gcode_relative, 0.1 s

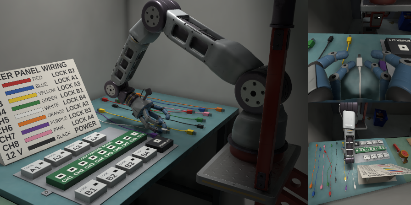R 683 -118 21, -86 -6 -50, -7 100 0, 47, tips 18 -31 131, 18 32 130, -18 19 146, -18 -19 146. Base. Camera 50 986 533, 50 -81 -31, -85 -53 1

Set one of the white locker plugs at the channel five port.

G91 G1 X0.0 Y0.0 Z0.0 A0.0 B0.0 C0.0 S47.0
